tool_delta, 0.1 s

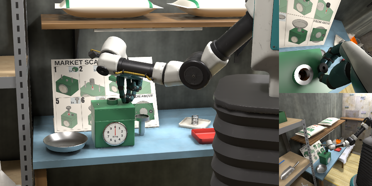R -42 453 1634, 0 100 0, 51 0 86, 19, tips 15 30 124, 24 66 125, 6 64 125, -10 40 61, -21 40 55. Base. Camera 620, 0 26 97, 100 -1 0

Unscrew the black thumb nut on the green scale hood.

R500501500500500445485t501514496i499491498m500495498r500500498l500500498 B500500500
